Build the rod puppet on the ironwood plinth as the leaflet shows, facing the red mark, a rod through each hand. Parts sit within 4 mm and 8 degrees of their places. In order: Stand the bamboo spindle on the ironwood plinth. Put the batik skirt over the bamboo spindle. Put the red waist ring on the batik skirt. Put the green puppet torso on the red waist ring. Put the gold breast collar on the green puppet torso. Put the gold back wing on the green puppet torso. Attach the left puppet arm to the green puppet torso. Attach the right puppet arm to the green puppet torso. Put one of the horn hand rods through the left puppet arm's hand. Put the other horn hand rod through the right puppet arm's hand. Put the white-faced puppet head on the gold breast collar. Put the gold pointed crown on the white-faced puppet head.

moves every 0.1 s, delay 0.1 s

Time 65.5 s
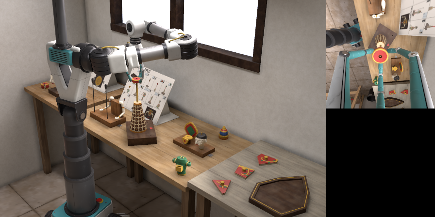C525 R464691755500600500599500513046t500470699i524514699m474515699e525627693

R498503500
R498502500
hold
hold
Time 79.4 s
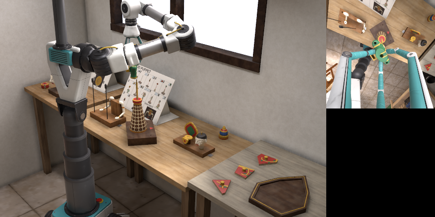C525 R459666750501600500563499422034t500476699i521512700m481512699e523616694

hold
hold
R497499500
hold
R496499499
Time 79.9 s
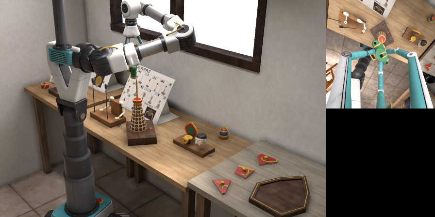C525 R459666750501600500563499422034t500476699i521512699m481512699e523616694

hold
hold
hold
hold
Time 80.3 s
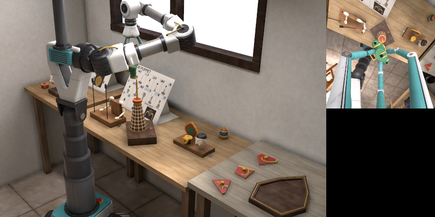C525 R459666750501600500563499422034t500476699i521512699m481512699e523616695

R499499501
R501500502
R502501504
R503501504
R503501504
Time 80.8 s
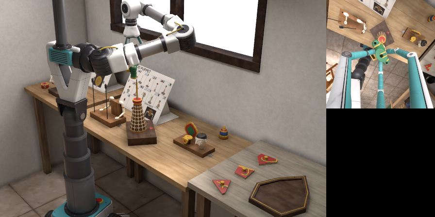C525 R460667751501600500563499422034t500476699i521512699m481512699e523616695

R503501504
R503501505
R503501505
R503502504
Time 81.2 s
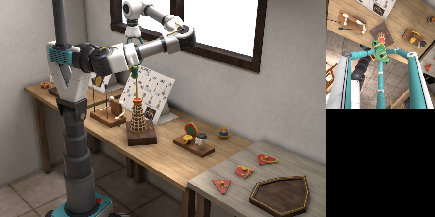C525 R461667752501600500563499422034t500476699i521512699m481512699e523617695

R502502504
R502503503
R501504502
R500505501
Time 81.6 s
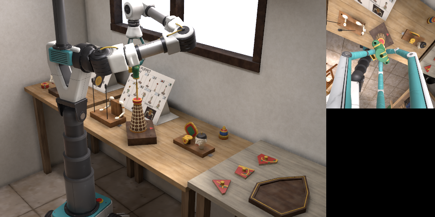C525 R463669754501600500563499422034t500476699i521512699m481512699e523618695

R499506500
R498506500
R498506500
R498506500
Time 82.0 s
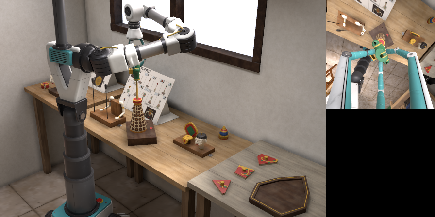C525 R463671754501600500563499422034t500476699i521512699m481512699e523619695

R498506499
R498505499
R498504499
R498503500e500500495
